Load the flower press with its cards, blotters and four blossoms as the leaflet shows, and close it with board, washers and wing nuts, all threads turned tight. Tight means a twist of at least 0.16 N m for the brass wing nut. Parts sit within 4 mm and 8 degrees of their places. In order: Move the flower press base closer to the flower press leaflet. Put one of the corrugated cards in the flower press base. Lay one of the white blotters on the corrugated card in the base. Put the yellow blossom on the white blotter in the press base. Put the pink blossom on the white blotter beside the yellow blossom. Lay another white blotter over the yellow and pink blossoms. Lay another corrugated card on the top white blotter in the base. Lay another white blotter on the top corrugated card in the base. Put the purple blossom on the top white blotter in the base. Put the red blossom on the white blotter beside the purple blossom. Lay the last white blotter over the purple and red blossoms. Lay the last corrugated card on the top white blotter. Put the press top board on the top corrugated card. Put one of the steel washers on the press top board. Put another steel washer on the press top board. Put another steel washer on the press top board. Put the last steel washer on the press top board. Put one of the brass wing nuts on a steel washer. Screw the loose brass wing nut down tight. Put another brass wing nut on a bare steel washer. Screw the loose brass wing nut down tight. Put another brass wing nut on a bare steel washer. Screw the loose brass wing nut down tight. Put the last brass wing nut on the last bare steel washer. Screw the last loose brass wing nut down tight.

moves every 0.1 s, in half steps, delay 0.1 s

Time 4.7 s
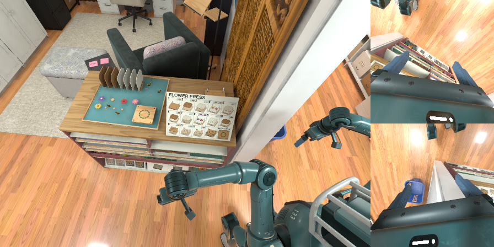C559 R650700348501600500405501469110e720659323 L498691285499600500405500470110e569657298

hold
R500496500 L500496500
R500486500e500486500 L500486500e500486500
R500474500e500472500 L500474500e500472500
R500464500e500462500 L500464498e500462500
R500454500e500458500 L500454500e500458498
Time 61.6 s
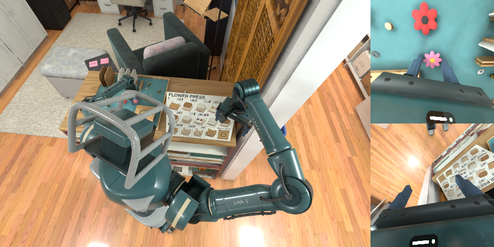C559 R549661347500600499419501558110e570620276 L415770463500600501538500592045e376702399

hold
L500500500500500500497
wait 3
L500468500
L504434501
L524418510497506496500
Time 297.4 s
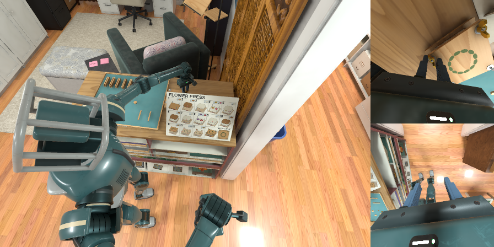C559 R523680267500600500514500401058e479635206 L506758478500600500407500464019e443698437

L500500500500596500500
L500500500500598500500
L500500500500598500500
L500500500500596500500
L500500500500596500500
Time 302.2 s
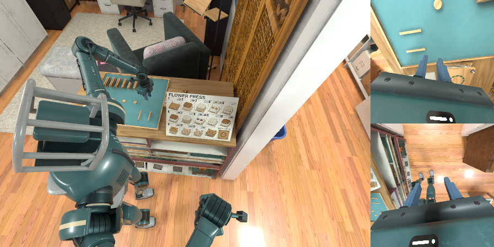C559 R523680267500600500514500401058e479636206 L439743447501600500547500588024e387635434

L415536461500494500500
L418546463498494502500
L427556467498496502500
L444558474500496500500
L462552483500496500500
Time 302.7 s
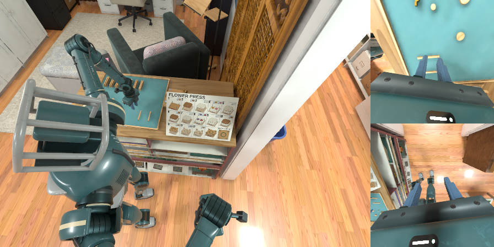C559 R523680267500600500514500401058e479636206 L418757438501600500543500590024e387633433

L482532491
hold
hold
hold
L498500500
B499500501
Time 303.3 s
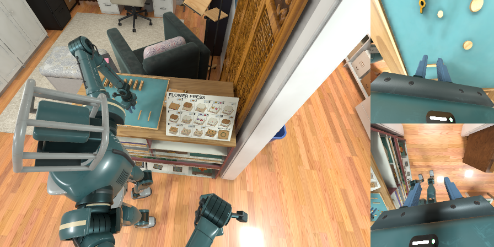C559 R523680267500600500514500401058e479636206 L415761437500600500542500591024e387636434

B490502505
B476505511
B463507517
B459508520
B464507517
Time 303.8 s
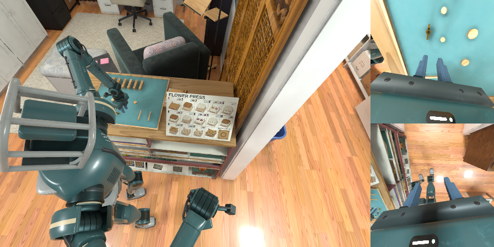C559 R510680273500600500519500402058e469636210 L395761437500600500538500593024e367636434

B478504510
hold
hold
hold
L500500500
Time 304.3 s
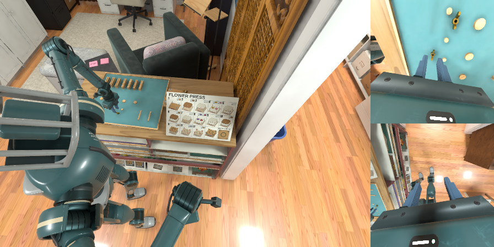C559 R506680275500600500521500402058e466636211 L388761437500600500536500593024e359636433

hold
hold
hold
hold
hold
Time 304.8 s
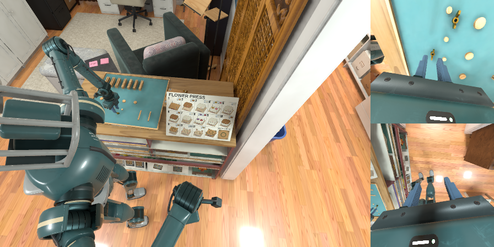C559 R505680275500600500521500402058e466636211 L387761437500600500536500593024e359636433

L500522500500498500500
L500542502502496500500
L500548502
L498540502
L500526500
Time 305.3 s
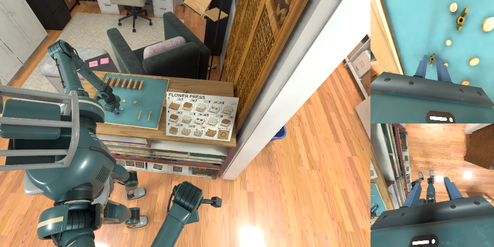C559 R505680275500600500521500402058e466636211 L387771437500600500535500594024e360645438

L500514500
hold
L500506500500500500493
hold
L501506504500500500493
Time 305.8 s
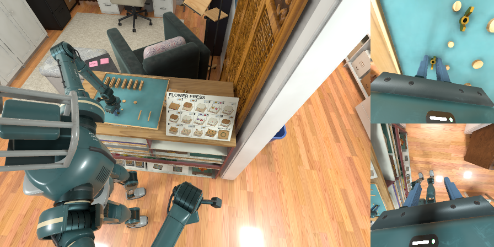C559 R505680275500600500521500402058e466636211 L387771437500600500535500594017e360646438

hold
L501506506502500500495
hold
L501506506500500500496
hold
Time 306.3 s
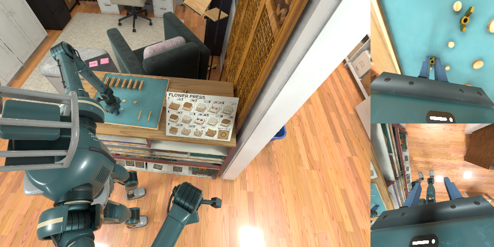C559 R505680275500600500521500402058e466636211 L387771437500600500535500594012e361646438

hold
L501506504502500500504
hold
hold
L500474502
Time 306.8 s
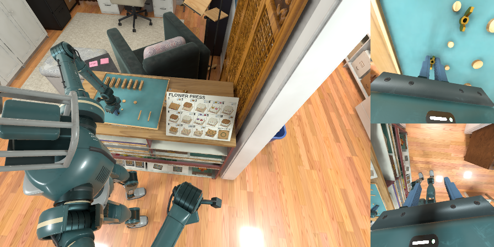C559 R505680275500600500521500402058e466636211 L387771437500600500535500594012e360646438

L500444502500496500500
L504432501500484500500e485442466
L511438502502472502500
L518450509504458501500
L525462516504448501500
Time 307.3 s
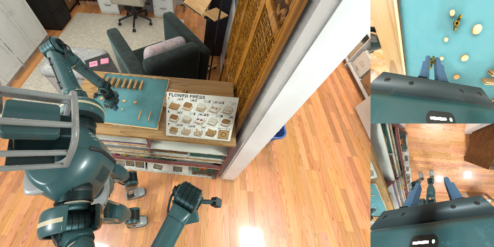C559 R505680275500600500521500402058e466635211 L389756438499600503514498599012e357633430

L532466518502444502500
L537468522502444502500
L544472526504444501500
L550476527504444501500
L557476530504444501500
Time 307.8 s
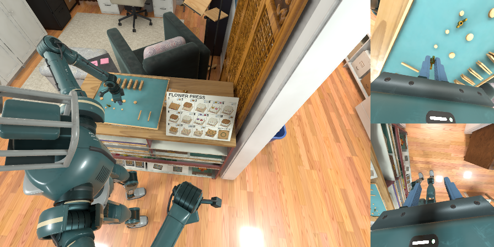C559 R505680275500600500521500402058e466635211 L401747445496600504460494592012e357634431

L559478530504444499500
L561482533506444499500
L564484537506444499500e520540529
L566486536504444499500
L570488538504442497500
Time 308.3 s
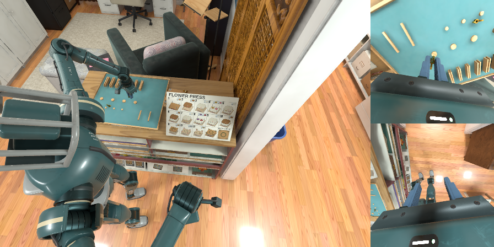C559 R505680275500600500521500402058e466635211 L418742454493600505419491558012e362643438

L572490537506442497500
L575492539506444497500
L573494539504444497500
L573498539504444497500
L573500539506444497500
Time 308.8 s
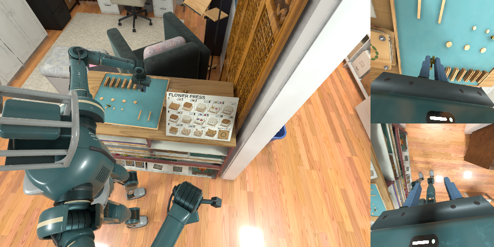C559 R505680275500600500521500402058e466635211 L438740465492600504401492506012e373661446

L573500539506444497500
L570502538505444495500
L566506534503444495500
L564508535503444495500
L563510533503444495500
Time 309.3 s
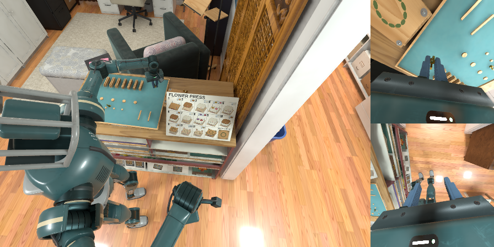C559 R505680275500600500521500402058e466635211 L457741475493600503412495453012e391683447

L559512530503444495500
L554512528503444495500
L548514526503446495500
L543516524503446493500
L534516520503448493500
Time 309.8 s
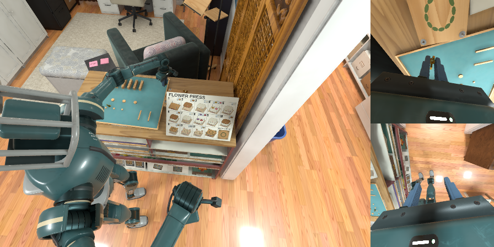C559 R505680275500600500521500402058e466635211 L472745482496600500449498414012e409692443

L527516515501452494500
L518514511501462494500
L511510506501474496500e506498499
hold
hold
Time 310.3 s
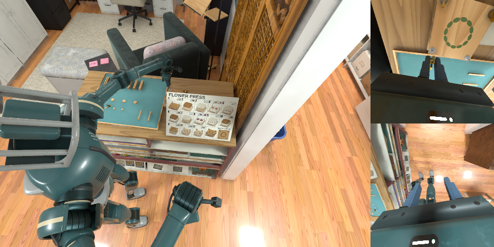C559 R505680275500600500521500402058e466636212 L477748484500600500477500403012e414692441

L500500500500500500500
hold
L500502500
L504514499
L508528499
L508530499
L506526501
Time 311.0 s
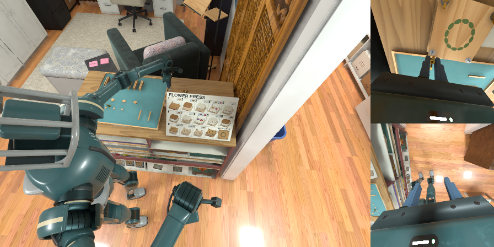C559 R505680275500600500521500402058e466636212 L478752484500600500477500403012e416694440

L502520502
L502514500
L500512500
L500512500
L500512500
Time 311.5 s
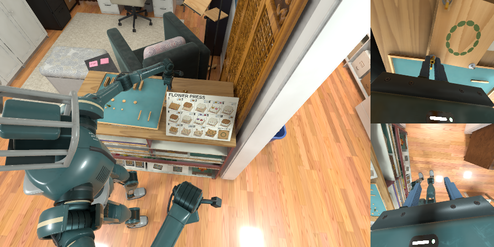C559 R505680275500600500521500402058e466636212 L478757484500600500477500403012e418695439

L500510500
L500506500
hold
hold
L500504500498498500510
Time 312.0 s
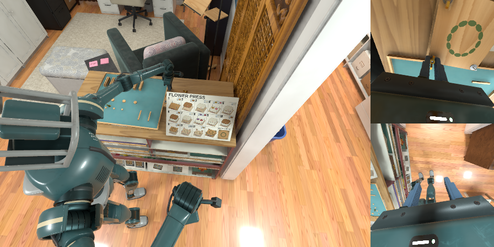C559 R505680275500600500521500402058e466636212 L478758484500600500477500403012e418696439

L500502500498506500500
L502500500500546500500
L500498500502586500500
L500498502500604500500
L500500500500608500493
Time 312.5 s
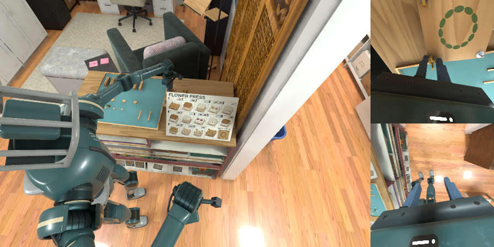C559 R505680275500600500521500402058e466636212 L478758484500600500431500428022e419695439

L500500500500610500500
L498500500500610500494
L500500500500608500500
L500500500500608500500e499490504
L500500500500608500500
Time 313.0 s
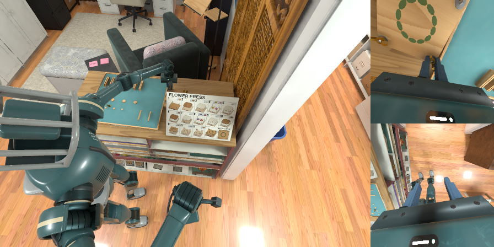C559 R505680275500600500521500402058e466636212 L478758484500600500403500525013e418694439

L500500500500608500500
L500500500500606500500
L500500500500608500503
L500500500500610500500
L500500500500610500500
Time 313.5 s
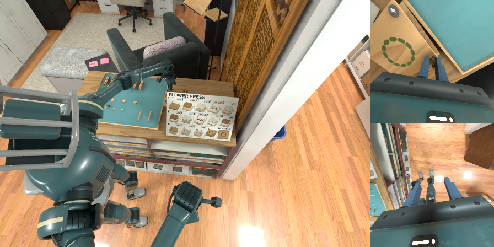C559 R505680275500600500521500402058e466636212 L478758484500600500482500598016e418693440

L500500500500608500497
L500500500500606500500
L500500500500606500500
L500500500500594500526e498492502
L500500500500516500500
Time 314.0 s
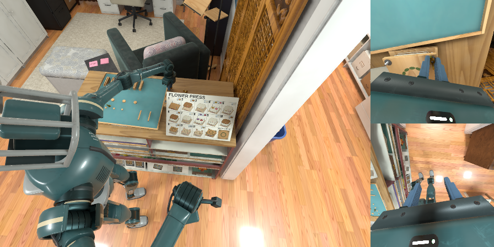C559 R505680275500600500521500402058e466636212 L478758484500600500565500576021e418692440

L500498500500434500500
L500500500500398500500
L502500500500392500500
L502500498500392500500
L500500500500392500500
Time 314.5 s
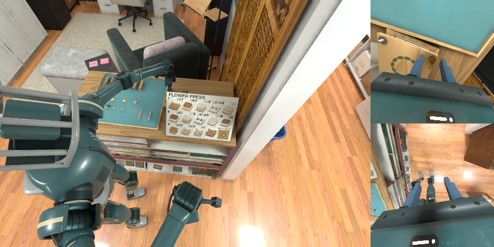C559 R505680275500600500521500402058e466636212 L478758484500600500485500599039e418693440

L498500500500392500500
L498502500500390500500e500498502
L500500500498392500500
L500498502498392500500
L500500500500392500500
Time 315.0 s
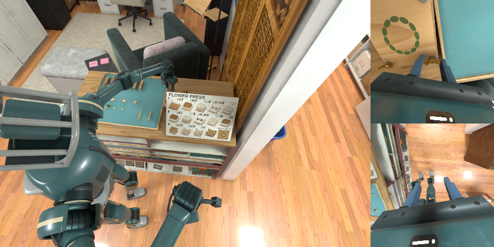C559 R505680275500600500521500402058e466635212 L478758484500600499407500537039e418694439

L500502500500392500500
L500500500500392500500
L500500500500394500493
L500500500500402500500
L500500500500422500500
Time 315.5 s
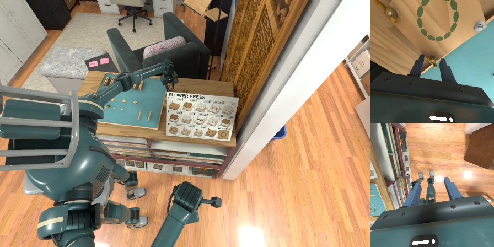C559 R505680275500600500521500402058e466636211 L478758484500600500419500441032e418695439

L502500500500486500493e500494502
L500500500500554500500
L500498500500590500493
L500500498500604500500
L500500500500608500493
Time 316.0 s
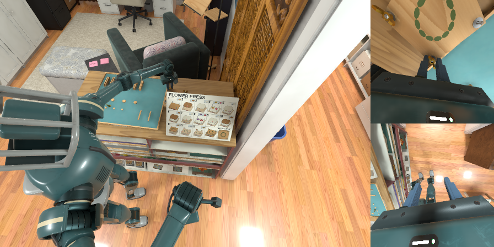C559 R505680275500600500521500402058e466636211 L478758484500600500402500482019e418694439

L500500500500608500500
L500500500500608500500
L500500500500610500500
L500500500500608500500
L500500500500608500500
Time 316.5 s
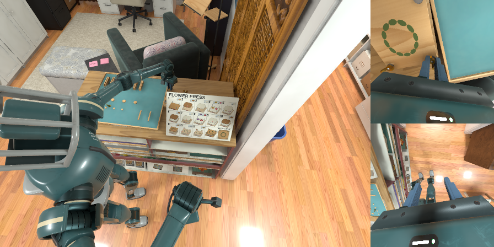C559 R505680275500600500521500402058e466636211 L478758484500600500435500576012e418694439

L500500500500608500503e498492502
L500500500500610500500
L500500500500608500500
L500500500500608500497
L500500500500608500500
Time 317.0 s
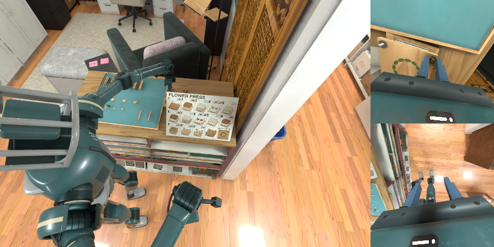C559 R505680275500600500521500402058e466636212 L478758484500600500533500594015e418693440

L500500500500600500493
L500500500500562500500
L500500500500522500503
hold
hold
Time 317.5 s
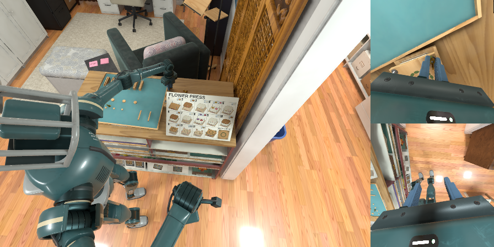C559 R505680275500600500521500402058e466636211 L478758484500600500573500568015e418693440

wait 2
L500500500500454500525
L500500500500408500500
L500500500500394500500e498498500
L500500500500390500500
L500498500500392500500
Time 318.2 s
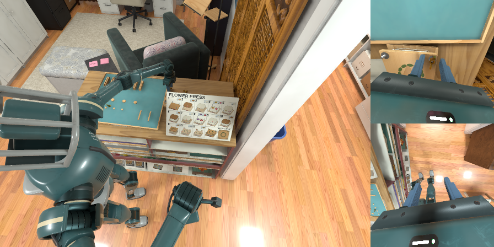C559 R505680275500600500521500402058e466635211 L478758484500600500516500599040e418693440

L500500498500392500500
L500500500500392500500
L500502500500390500500
L500500500500392500500
L502500500500392500500e500498500
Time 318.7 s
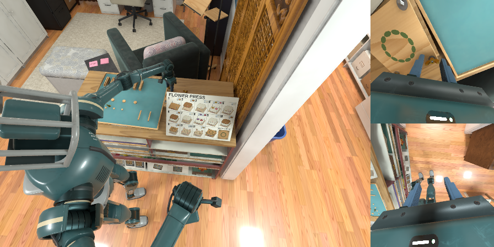C559 R505680275500600500521500402058e466636211 L478758484500600500423500564040e418694439

L500500500500392500500
L500498500500392500500
L500500500500390500500
L500502500500392500493
L500500500500402500500
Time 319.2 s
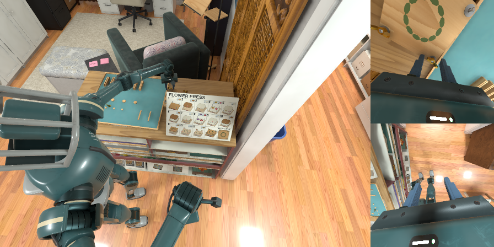C559 R505680275500600500521500402058e466636212 L478758484500600500406500465040e418695439

L500500500500424500500
L500500500500486500493
L500500500500554500500
L500500500500590500493e497490505
L500500500500604498500
